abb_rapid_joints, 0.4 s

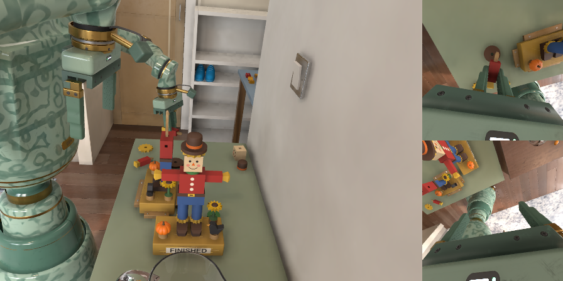R joints 124 57 -94 121 -107 125 -159, 361 -243 394, -9 0 -100, 0 -100 0, 110. L joints 54 58 -65 127 93 -105 -104, 388 237 135, 13 -5 -99, -34 -94 0, 19. Torso joints 340. Base. Camera 604 -717 635, -7 88 -48, 99 12 8
T_ROB_R: MoveAbsJ [124.5,57.2,-94.1,120.9,-106.7,125.5,-158.5], vmax, fine, tool0;
T_ROB_R: g_MoveTo 110.0;
T_ROB_L: MoveAbsJ [53.5,58.3,-64.7,126.9,92.8,-104.6,-103.7], vmax, fine, tool0;
T_ROB_L: g_MoveTo 19.1;
Set_torso [339.9];
Set_base [0.0,0.0,0.0];

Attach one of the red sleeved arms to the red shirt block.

T_ROB_R: MoveAbsJ [124.5,57.2,-94.1,120.9,-106.6,125.5,-158.6], vmax, fine, tool0;
T_ROB_L: MoveAbsJ [55.1,55.5,-62.9,126.4,97.6,-107.4,-116.0], vmax, fine, tool0;
T_ROB_L: g_MoveTo 12.6;
